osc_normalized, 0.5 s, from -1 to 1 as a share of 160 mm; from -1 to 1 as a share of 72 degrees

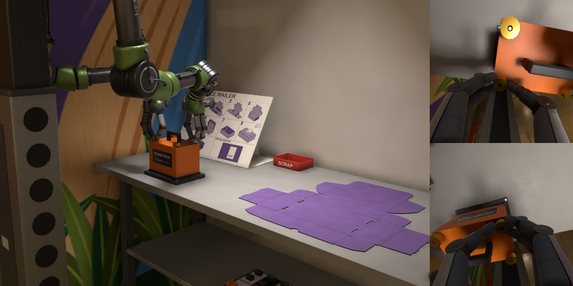R 465 -63 946, 0 -1 -100, -15 -99 1, 14, tips 0 -17 144, 12 14 146, -12 15 146. L 382 62 944, -1 1 -100, 6 -100 -1, 14, tips 0 16 144, 12 -16 146, -12 -15 146. Base. Camera -584 -1236 1285, 68 70 -22, 72 -70 1

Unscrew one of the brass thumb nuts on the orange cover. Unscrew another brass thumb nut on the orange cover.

[0.001, -0.001, -0.002, -0.002, -0.002, 0.029, 0.69, 0.000, -0.110, 0.033, 0.000, 0.074, 0.022, 0.000, 0.085, 0.021, 0.001, 0.003, 0.002, 0.002, 0.000, 0.027, 0.68, 0.000, 0.088, 0.026, 0.000, -0.065, 0.013, 0.000, -0.071, 0.018, 0.000, 0.000, 0.000]
